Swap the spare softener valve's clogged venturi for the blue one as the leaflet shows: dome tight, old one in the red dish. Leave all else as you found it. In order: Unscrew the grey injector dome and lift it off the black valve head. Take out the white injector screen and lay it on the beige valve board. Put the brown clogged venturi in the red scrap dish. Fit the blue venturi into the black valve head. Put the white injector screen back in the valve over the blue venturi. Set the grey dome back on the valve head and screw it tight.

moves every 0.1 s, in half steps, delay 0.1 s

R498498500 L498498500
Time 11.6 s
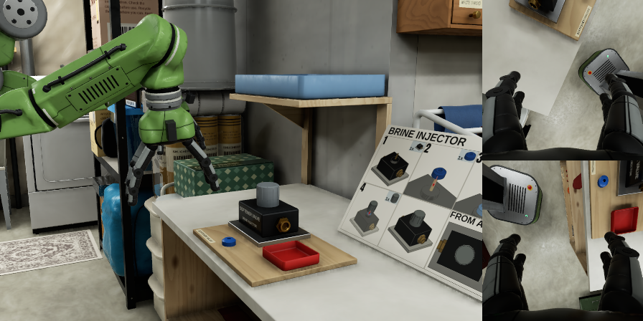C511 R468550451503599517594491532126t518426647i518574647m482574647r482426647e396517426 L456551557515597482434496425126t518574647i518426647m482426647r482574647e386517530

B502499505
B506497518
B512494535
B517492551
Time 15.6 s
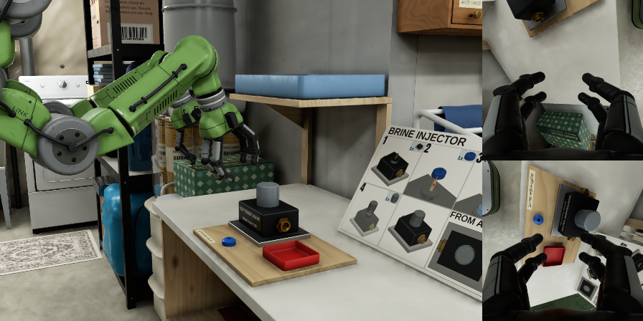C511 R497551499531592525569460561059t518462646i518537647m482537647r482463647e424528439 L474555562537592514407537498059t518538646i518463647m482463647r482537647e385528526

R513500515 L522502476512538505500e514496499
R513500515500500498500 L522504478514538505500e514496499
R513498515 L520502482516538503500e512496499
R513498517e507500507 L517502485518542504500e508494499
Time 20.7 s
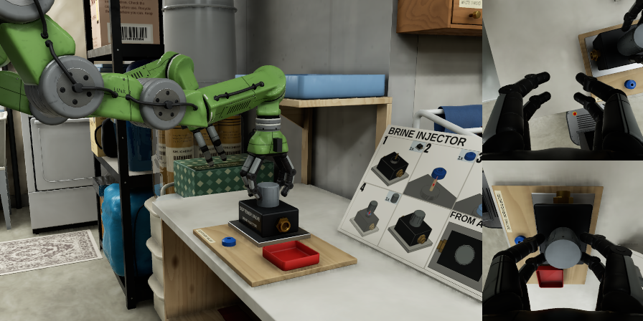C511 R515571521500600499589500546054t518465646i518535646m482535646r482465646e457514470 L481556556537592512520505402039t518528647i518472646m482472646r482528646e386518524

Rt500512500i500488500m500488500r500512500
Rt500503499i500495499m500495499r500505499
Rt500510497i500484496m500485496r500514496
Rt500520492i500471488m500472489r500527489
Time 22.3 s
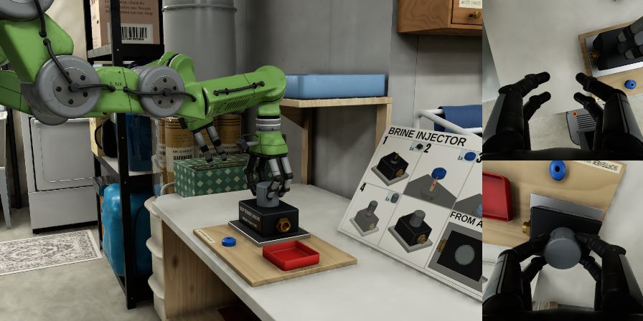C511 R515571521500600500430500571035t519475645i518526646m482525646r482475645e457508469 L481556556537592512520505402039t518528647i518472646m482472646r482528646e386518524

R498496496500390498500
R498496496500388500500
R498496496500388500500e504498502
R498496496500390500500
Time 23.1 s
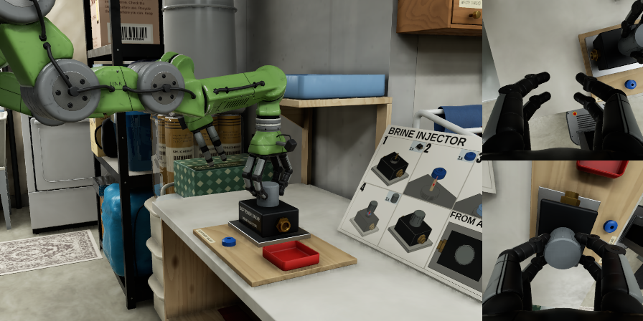C511 R515571521500600501429501430035t519475645i518526646m482525646r482475646e456506469 L481556556537592512520505402039t518528647i518472646m482472646r482528646e386518524

R500496496502388500500e504498502
R500496496502388498500e504502500
R500496498500390498500e504500502
R500496498500390498500e502500502
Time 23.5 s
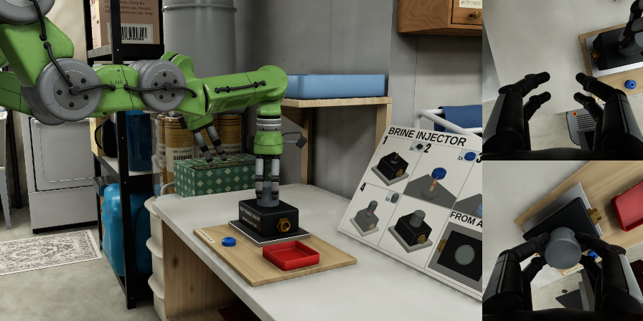C511 R515571521499600501500501400035t519475645i518526646m482525646r482475646e457506469 L481556556537592512520505402039t518528647i518472646m482472646r482528646e386518524

R500496498500390500500
R500496498502390500500
R500496498502390500500
R500496498502388500500
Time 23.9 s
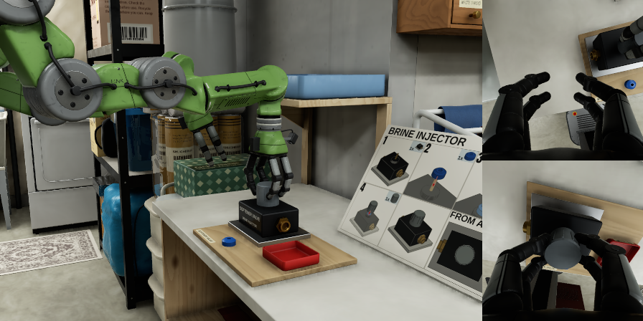C511 R515571521499600500571501429035t519475645i518526646m482525646r482475646e457504469 L481556556537592512520505402039t518528647i518472646m482472646r482528646e387518524

R500496498500412498500
R500496498500454498500
hold
hold
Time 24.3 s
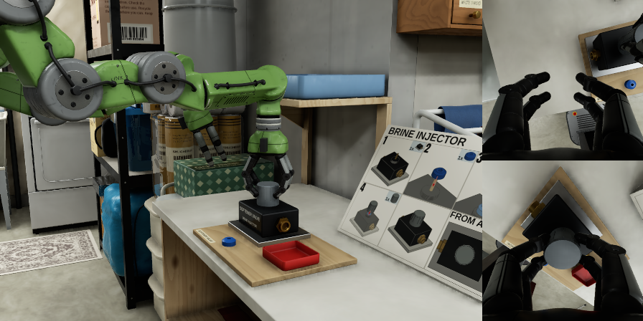C511 R515571521500600499596500472035t519475645i518526646m482525646r482475646e457502470 L481556556537592512520505402039t518528647i518472646m482472646r482528646e387518524

hold
Rt500512496i500481494m500482494r500518494
Rt500501500i500499500m500499500r500501500
Rt500499500i500501500m500501500r500499500
R498498500t500499500i500502500m500502500r500499500
Rt500499500i500502500m500502500r500499500
Rt500498500i500502500m500502500r500499500
Rt499495500i500505500m500506500r500495500
Rt499495500m500507500r500494500
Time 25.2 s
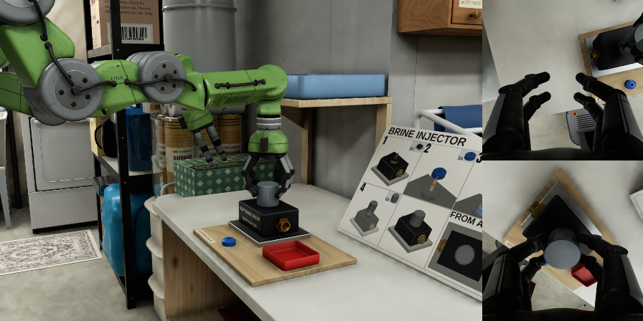C511 R515570521500600500596500472042t519471646i518529646m482528646r482471646e457502470 L481556556537592512520505402039t518528647i518472646m482472646r482528646e387518524

Rt499497500m500505500
Rr500498500
R498498498500524502500e504514500 Le502498500
R498498498500568502500t500500501
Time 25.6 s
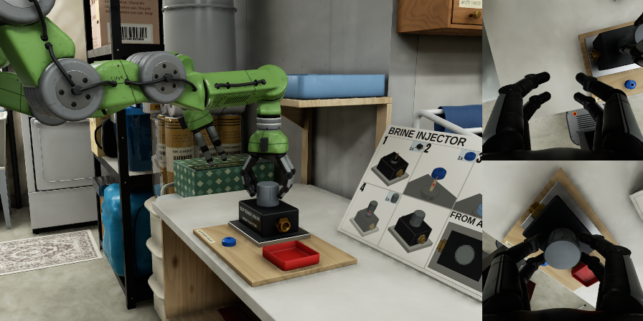C511 R515570521500600500596500470050t518467646i518533646m482534646r482466646e457502470 L481556556537592512520505402039t518528647i518472646m482472646r482528646e387518524

R498498498500602500500i500501501
R498498498500614500500
R498500498500616500500
R498498498500616500500
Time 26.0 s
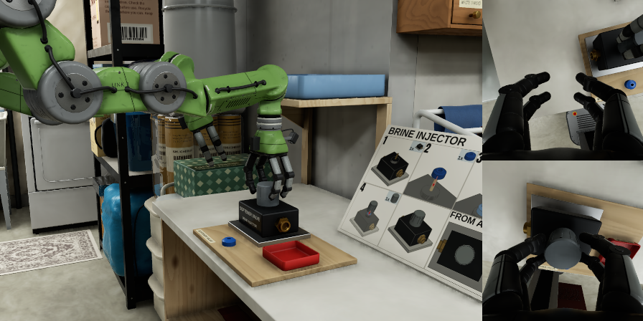C511 R515570521499600500554501416051t518467647i518534647m482534646r482466646e457507469 L481556556537592512520505402039t518528647i518472646m482472646r482528646e386518524

R498500498500616500500
R498500498500614500500
R498498498500614500500
R498498498500616500500
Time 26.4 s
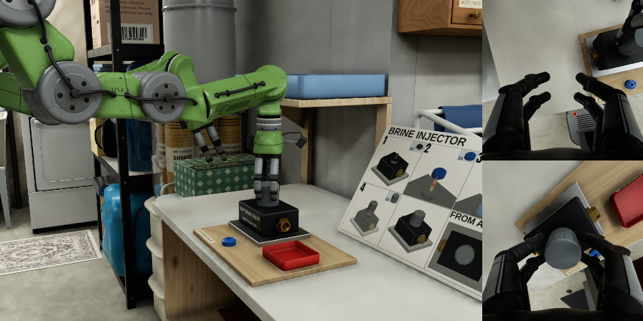C511 R515570521500600501475501403051t518467647i518534647m482534646r482466646e457511469 L481556556537592512520505402039t518528647i518472646m482472646r482528646e386518524

R498498498500616500500
R498498498500616500500
R498498498500614502500
R498500498500616502500
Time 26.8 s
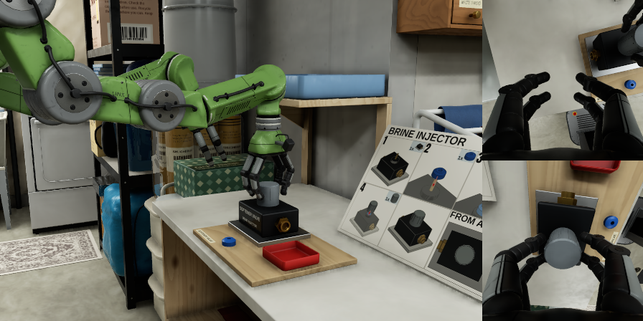C511 R515570521500600501412501453051t518467647i518534647m482534646r482466646e457515469 L481556556537592512520505402039t518528647i518472646m482472646r482528646e386518524

R498498500500616500500
R498498500500616500500
R498498498500614500500
R498500498500614502500e502500502
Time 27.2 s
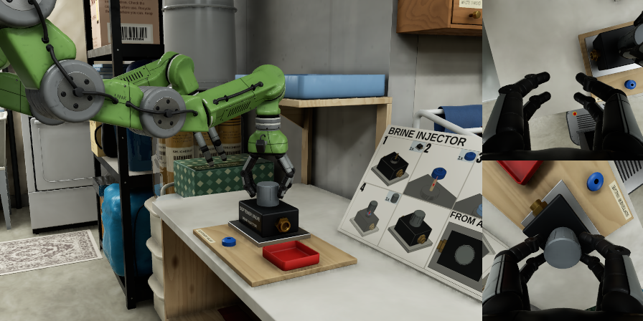C511 R515570521501600501406500533051t518467647i518534647m482534646r482466646e457518469 L481556556537592512520505402039t518528647i518472646m482472646r482528646e386518524

R498500498500614502500
R498498498500616500500
R498498498500616500500
R498498500500616500500
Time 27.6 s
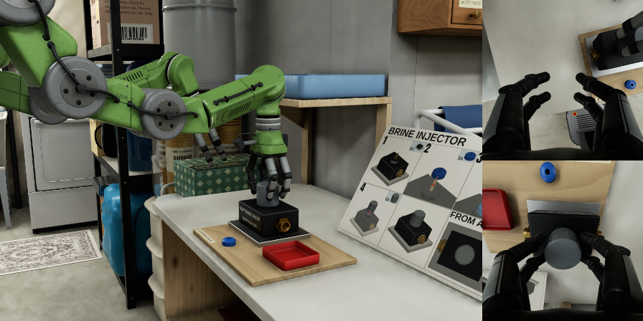C511 R515571521501600500460500592051t518467647i518534647m482534646r482466646e457519470 L481556556537592512520505402039t518528647i518472646m482472646r482528646e386517524

R498498498500590500500
R498500498500546500500
hold
hold
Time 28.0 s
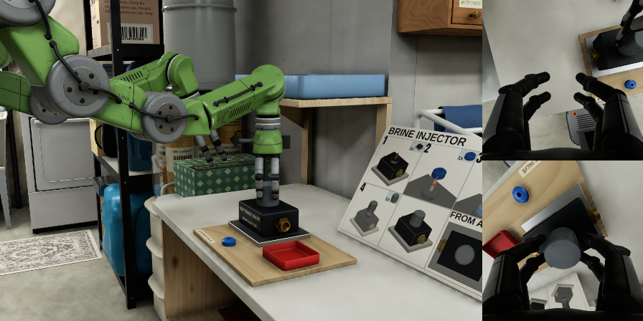C511 R515571521501600500510500599051t518467647i518534647m482534646r482466646e457520470 L481556556537592512520505402039t518528647i518472646m482472646r482528646e386517524

R498498498500500500500
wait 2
Rt500506500i500494500m500495501r500505501
Rt500511500i500488500m500489501r500511501
Rt500505499i500495499m500495500r500504500
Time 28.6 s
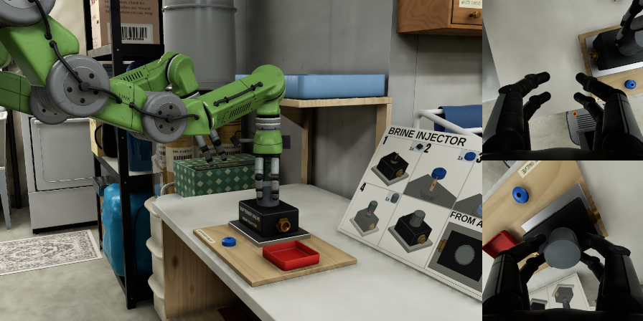C511 R515570521501600500510500599049t518468647i518533647m482533646r482467646e457520470 L481556556537592512520505402039t518528647i518472646m482472646r482528646e386517524

Rt500507498i500489497m500490498r500510498
Rt500517494i500476491m500478492r500521492
Rt500520493i500472490m500474490r500526490
R498496498500476500500r500524491
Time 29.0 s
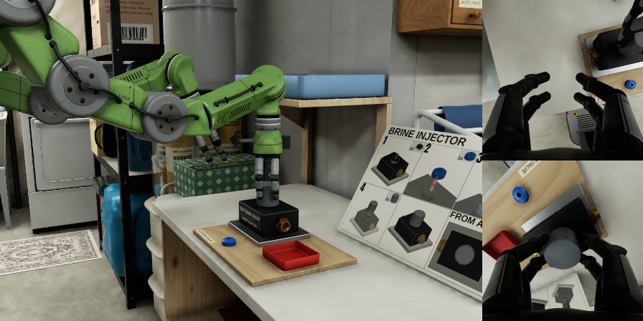C511 R515571521501600500510500599038t518473646i518527646m482527646r482474646e457520470 L481556556537592512520505402039t518528647i518472646m482472646r482528646e386517524

R498496498500432500500
R498496498502398500500
R498496498502386500500t500520493i500472490m500474491r500525491
R498496498500384498500t500522491i500469487m500471488r500529488
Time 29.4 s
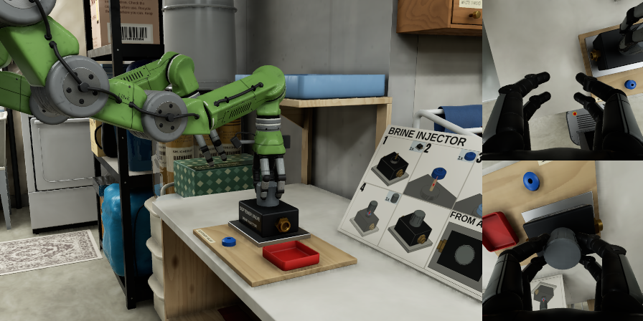C511 R515571521500600500470500595037t519474646i518527646m482526646r482475646e457520470 L481556556537592512520505402039t518528647i518472646m482472646r482528646e386517524

R498496498500384498500t500525490i500465485m500467486r500532486
R498496498500384500500t499526489i500463483m500465484r500533485
R498496498500384500500e502478500 Le504502500
R498496498500384500500t499525490
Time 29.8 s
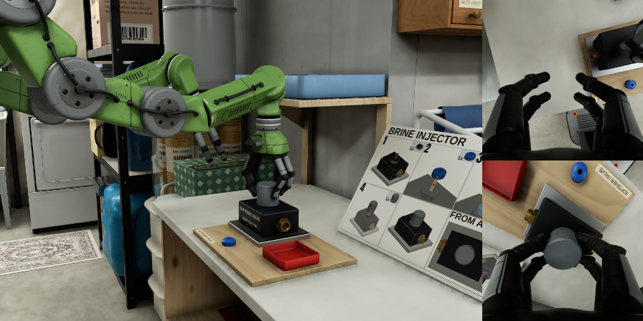C511 R515571521500600500410500543036t519475646i518526646m482526646r482475645e457518470 L481556556537592512520505402039t518528647i518472646m482472646r482528646e386517524

R498496498502384498500
R498496498502386498500
R498494498500386500500
R498496498500384500500
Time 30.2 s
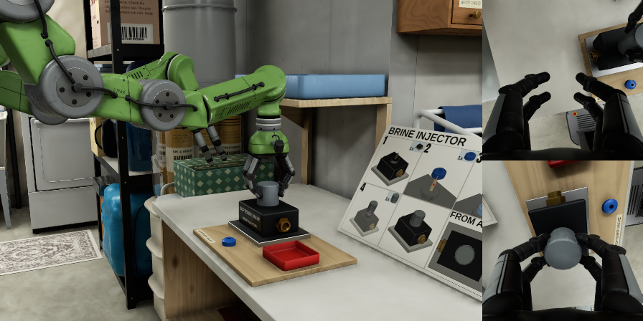C511 R515571521500600501407500463036t519475646i518526646m482526646r482475645e457514469 L481556556537592512520505402039t518528647i518472646m482472646r482528646e386517524

R498496498502384500500
R498496496502384500500
R500496496500384498500
R500496498500384498500
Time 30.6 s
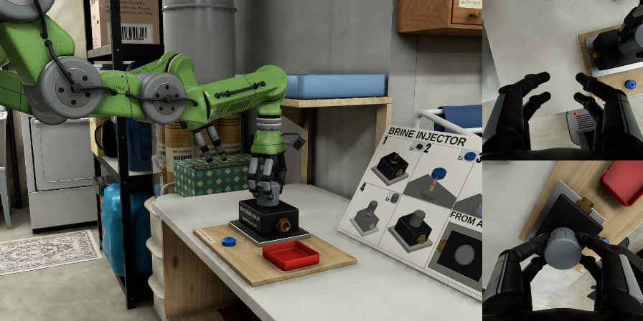C511 R515571521499600501464500407036t519475646i518526646m482526646r482475645e457511469 L481556556537592512520505402039t518528647i518472646m482472646r482528646e386517524

R500496498502384500500
R500496498502386500500
R500496498500386500500
R500496498500384500500
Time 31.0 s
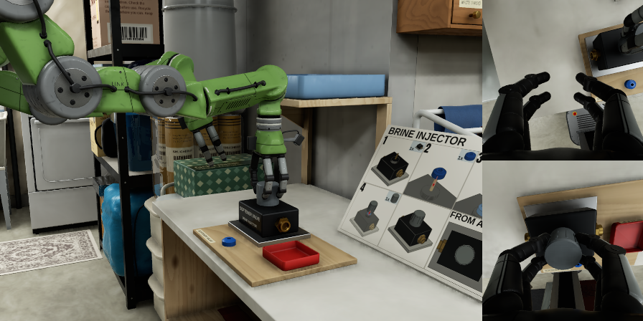C511 R515571521499600500535501406035t519475646i518526646m482526646r482475645e457508469 L481556556537592512520505402039t518528647i518472646m482472646r482528646e386517524

R500496498500384500500
R500496498502408500500
R500496498502452500500
hold
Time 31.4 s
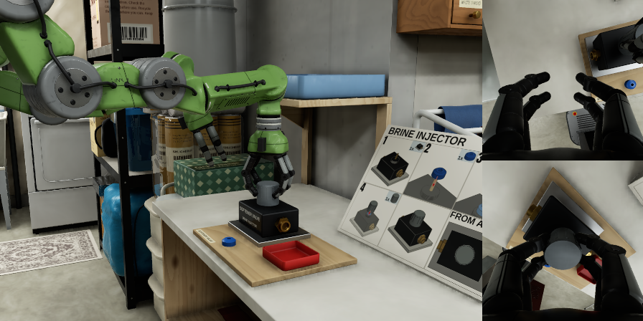C511 R515571521499600499594500466035t519475646i518526646m482525646r482475645e457504470 L481556556537592512520505402039t518528647i518472646m482472646r482528646e386517524

Ri501464484m501466485r501533486
hold
Rt499513496i501481494m501482494r501518494
Rt500499500i500499500m500499500r500501500
Ri500501500m500501500r500499500
R498496500t500499500i500501500m500501500r500499500
Rt500499500i500502500m500502500r500499500
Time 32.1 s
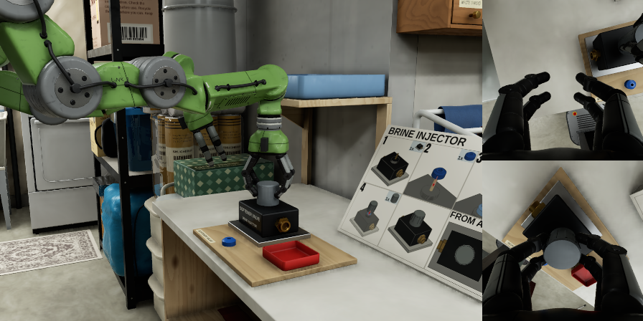C511 R515570521499600500596501472040t519472646i518528646m482527646r482472646e457504470 L481556556537592512520505402039t518528647i518472646m482472646r482528646e386517524

Rt500498500i500502500m500502500
Rt500496500i500505500m500505500r500495500
Rt499496500m500505500r500494500
Rr500494500
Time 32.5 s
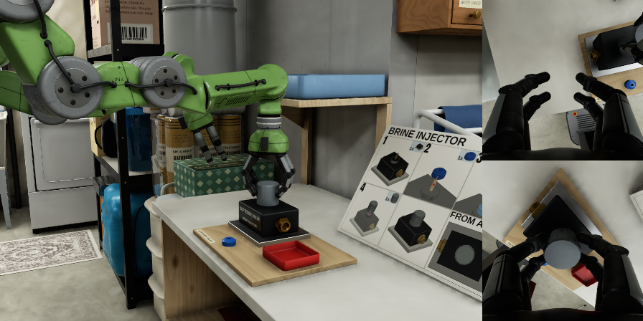C511 R515570521499600500596501472046t519469646i518531646m482530646r482470646e457504470 L481556556537592512520505402039t518528647i518472646m482472646r482528646e386517524

Rr500498500
R498500498500524500500
R498500498500568500500m500500501
R498500496498602500500
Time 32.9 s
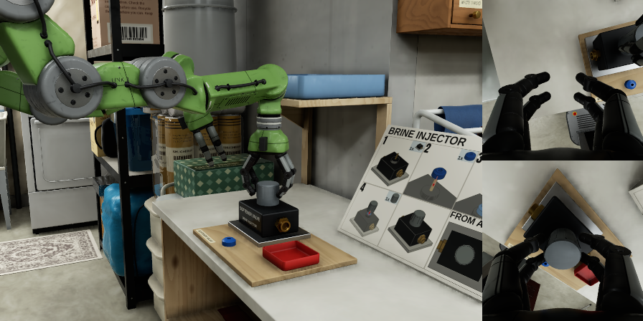C511 R515570521499600500592501460050t518467646i518533646m482533646r482466646e457504470 L481556556537592512520505402039t518528647i518472646m482472646r482528646e386517524

R498498496498614500500
R498498498500616500500
R498498498500616500500
R498500498500614500500
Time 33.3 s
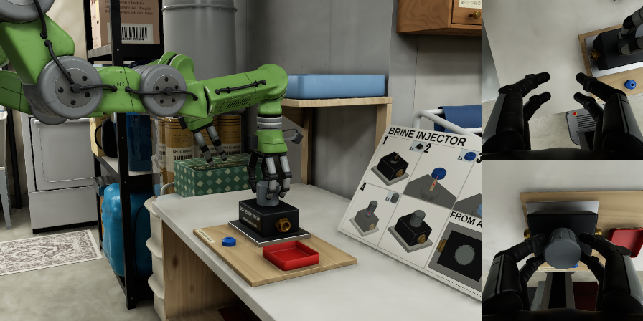C511 R515570521499600500535500406050t518467646i518533646m482533647r482466646e457508469 L481556556537592512520505402039t518528647i518472646m482472646r482528646e386517524

R498498500500614500500
R498500498500616500500
R498498498500616500500
R498498498500616500500
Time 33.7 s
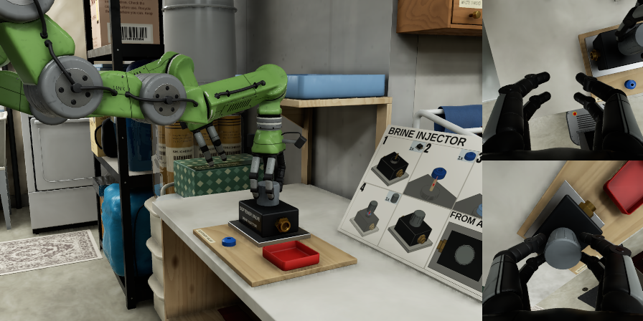C511 R515570521499600501455500411050t518467646i518533646m482533647r482466646e457512469 L481556556537592512520505402039t518528647i518472646m482472646r482528646e386517524

R498498500500616500500
R498498498500614500500
R498498498500614500500
R498498498500616500500
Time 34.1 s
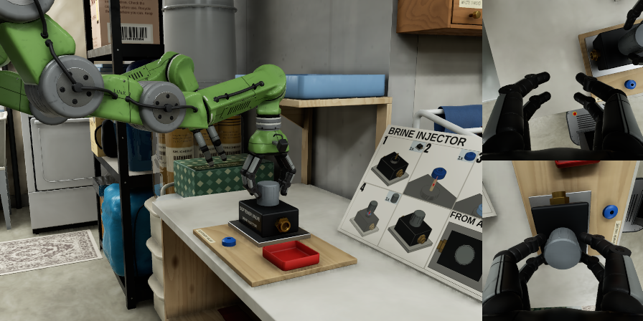C511 R515570521500600501404501472050t518467646i518533646m482533647r482466646e457515469 L481556556537592512520505402039t518528647i518472646m482472646r482528646e386517524

R498498500500616502500
R498498500500616502500
R498498498500616500500
R498500498500616500500
